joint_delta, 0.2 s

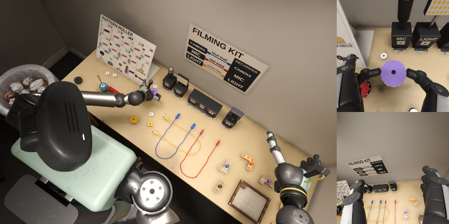R joints 87 133 -58 128 -41 20 -154, 399 -536 601, 92 9 -39, 2 -98 -20, 126, tips 0 -75 145, 23 74 147, 0 74 147, -23 74 147. L joints 25 32 -65 104 12 -66 141, 575 95 89, 70 -1 -72, -9 -99 -7, 49, tips 0 36 134, 23 -85 142, 0 -31 131, -23 -87 141. Torso joints 857. Base. Camera 64 -264 1217, 36 17 -92, 52 -86 4

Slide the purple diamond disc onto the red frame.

R499499499498500500499500 L408602647603320569538485t500494499i500504502m500508498r500499499 B500500500
